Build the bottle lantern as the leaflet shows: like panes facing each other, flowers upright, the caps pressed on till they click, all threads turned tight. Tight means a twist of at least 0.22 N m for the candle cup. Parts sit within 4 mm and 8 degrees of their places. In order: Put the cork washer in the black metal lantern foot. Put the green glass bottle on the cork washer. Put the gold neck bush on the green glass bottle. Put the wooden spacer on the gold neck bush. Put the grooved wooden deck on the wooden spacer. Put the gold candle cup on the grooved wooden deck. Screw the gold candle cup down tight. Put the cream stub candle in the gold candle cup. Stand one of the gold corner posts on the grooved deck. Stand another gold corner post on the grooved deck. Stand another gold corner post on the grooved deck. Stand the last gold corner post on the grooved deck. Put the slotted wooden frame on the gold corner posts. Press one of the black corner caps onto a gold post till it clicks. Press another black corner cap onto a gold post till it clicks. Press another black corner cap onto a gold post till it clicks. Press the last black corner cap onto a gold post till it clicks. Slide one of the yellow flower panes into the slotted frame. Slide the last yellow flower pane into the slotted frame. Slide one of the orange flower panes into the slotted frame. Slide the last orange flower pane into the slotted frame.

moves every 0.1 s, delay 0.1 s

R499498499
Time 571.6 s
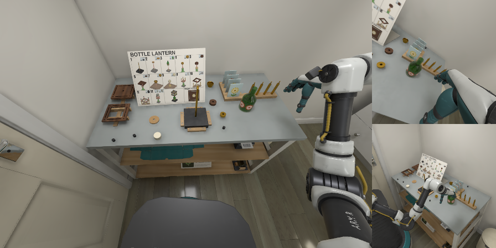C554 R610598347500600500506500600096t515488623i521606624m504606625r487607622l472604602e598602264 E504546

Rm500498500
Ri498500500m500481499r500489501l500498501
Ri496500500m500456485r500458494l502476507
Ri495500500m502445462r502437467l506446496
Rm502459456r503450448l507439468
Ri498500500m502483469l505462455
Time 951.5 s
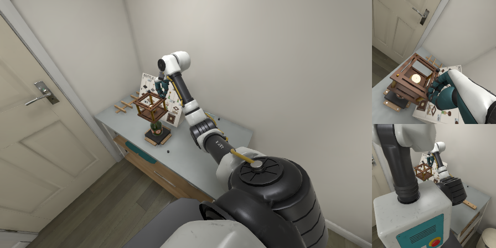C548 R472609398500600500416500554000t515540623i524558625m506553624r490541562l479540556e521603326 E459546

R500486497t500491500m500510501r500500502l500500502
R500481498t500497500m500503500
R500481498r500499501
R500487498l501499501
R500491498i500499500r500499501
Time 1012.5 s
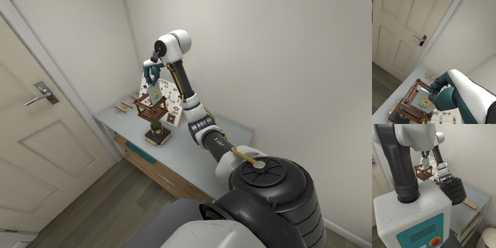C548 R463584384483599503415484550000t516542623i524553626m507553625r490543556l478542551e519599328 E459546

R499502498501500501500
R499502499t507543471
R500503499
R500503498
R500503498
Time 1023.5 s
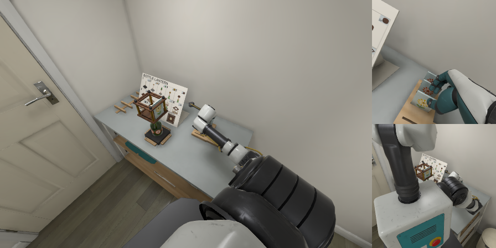C548 R534660402488597519552490585018t515530625i524564625m506564626r490540566l479539559e566620300 E459546

R498513501
R499507500
R499501499501501500500
hold
hold
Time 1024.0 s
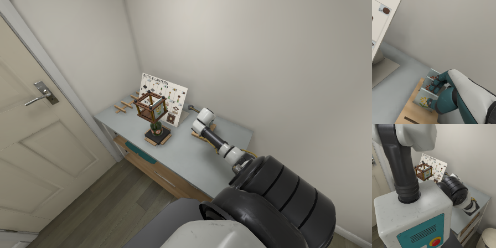C548 R533665403488597520553489584018t515530625i524564625m506564626r490540566l479539559e562622299 E459546

hold
Rt500506500i500495500m500494500
hold
Rt500506500i500495500m500494500
Rt500506500i499495500m500494500
Rt500505500i500495500m500494500
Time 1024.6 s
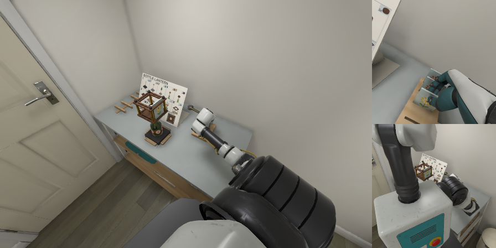C548 R533665403488597520553489584006t515537625i524558625m506557626r490540566l479539559e562623299 E459546

Rt500506500i500494500m500494500
Rt500503499m500498499
R500499500t502523491i497491496m499490494r500500499l500500499
Rt506541476i495482490m498481487r500500497l500500497
Rt509551463i494475485m497474482l501500497
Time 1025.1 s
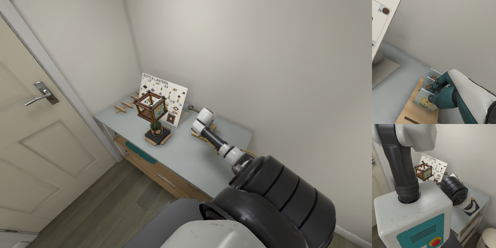C548 R533665403488597520553489584000t515540625i524554626m506553626r491540565l479539559e562623299 E459546

R500496499r500500497
R500485499t509548465i495474485r500500497l501501498
R498472498500499500500l500500498
R490459496500495500500t508548465r499500497l500500498
R482452493500491499500r499500497l500500498
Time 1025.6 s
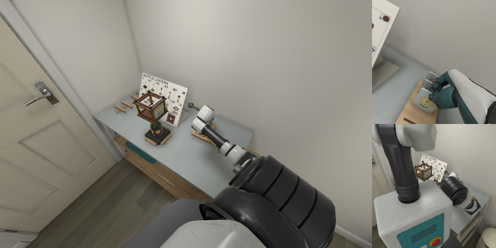C548 R533661403488597520553489584000t515542624i523554625m507554626r491540561l479540555e564621300 E459546

R475448491500487499500
R471447490500485499500r500501498l500501498
R468446489500483499500
R468446489501483498500
R468447489501483498500r500501499l500501499
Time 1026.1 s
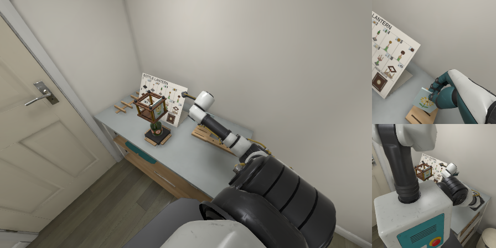C548 R520635399485597517531488594000t515542624i523554625m507554626r490541558l478541552e568615305 E459546

R468446489500483499500
R467446489500483499500
R468446489500483499500r500501499
R468447489500483499500
R468447489500483498500
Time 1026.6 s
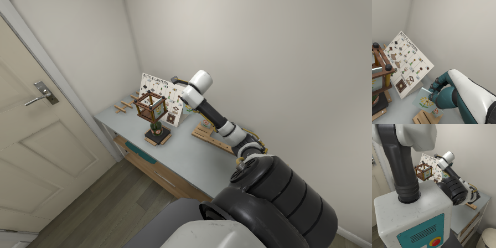C548 R505610393484598514504487599000t515542624i523554625m507554626r490542556l478542551e562611314 E459546

R465448490500482498500
R462449491500481498500
R460452493500480499500
R459456495501479499500
R457463497501479499500
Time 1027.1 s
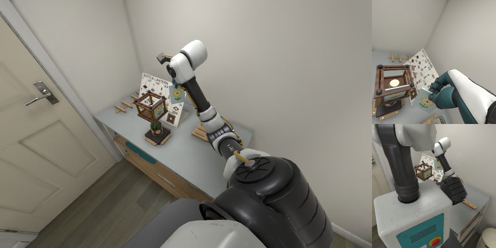C548 R488586389483598508473487595000t515542624i523554625m507554626r490542556l478542551e537607324 E459546

R456469499501479498500
R454477502501479498500
R453482504501479498500
R452491507501479499500
R452497510501479499500
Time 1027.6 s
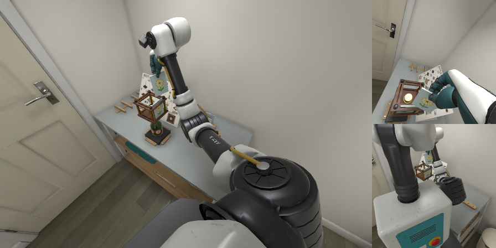C548 R467575390484599503441488580000t515542624i523554625m507554626r490542556l478542551e512595328 E459546

R452506513501479498500
R452511515501480498500
R456516514501482499500
R464516513501486500500
R478511508501491500500t508548466m497473482r499501499
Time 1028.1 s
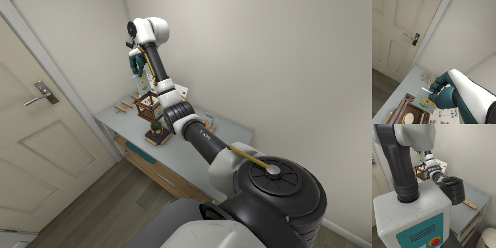C548 R446579396487599499419490558000t515542624i523554625m507554626r490542556l478542551e497583328 E459546

R490504503
hold
hold
R501499499500500500500
hold
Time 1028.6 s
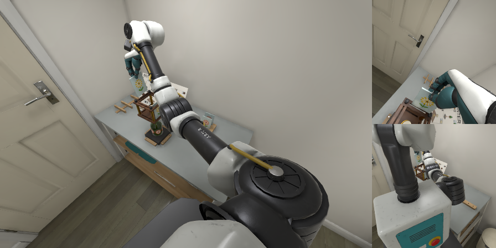C548 R440582398487599499415489551000t515542624i523554625m506554626r489543556l478542551e494580327 E459546

hold
hold
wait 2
R501497497
hold
hold
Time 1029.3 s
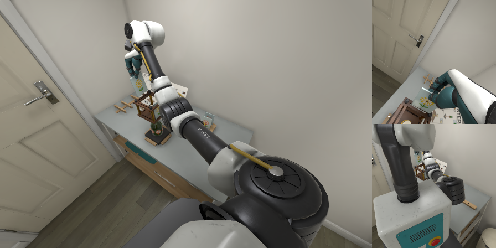C548 R441582398487599498415490551000t515542624i523554625m506554626r489543556l478542551e495580327 E459546

hold
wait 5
R501504497501498502500
R502509496503496505500
R502510497
R501505498
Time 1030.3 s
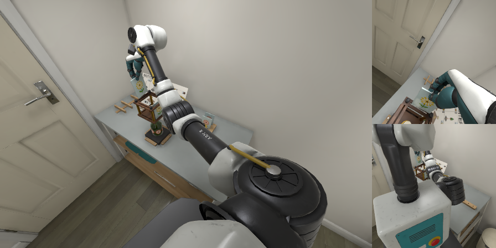C548 R441585398483599500413485548000t515542624i523554625m506554626r489543556l478542551e497583327 E459546

R500502498
R500503498
R500502498
R500502498
R500502498
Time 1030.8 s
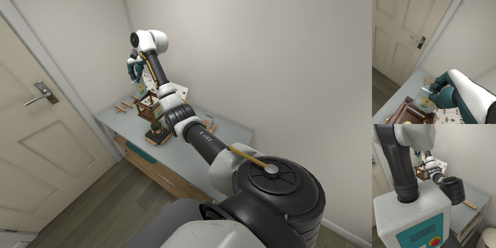C548 R441587398483598500413485548000t515542624i523554625m506554626r489543556l478542551e498586327 E459546

R499503497
R499503497
hold
Rt508547467m497473481
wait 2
R500498498
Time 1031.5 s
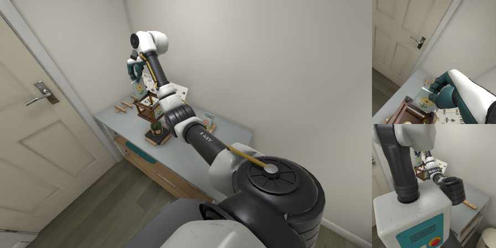C548 R441587398482598501414484548000t515542624i523554625m507554626r489543556l478542551e498587327 E459546

R500492498
R499487498
R499483498
R500486497
R501490498
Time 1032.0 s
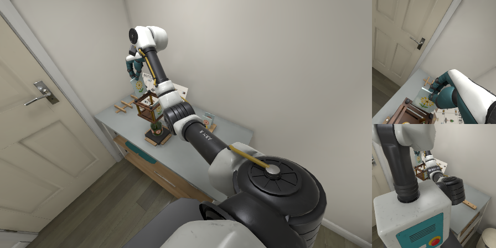C548 R441584398483598500413485548000t515542624i523554625m507554626r489543556l478542551e497584327 E459546

hold
R500497499
hold
hold
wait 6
R500504498501501500500
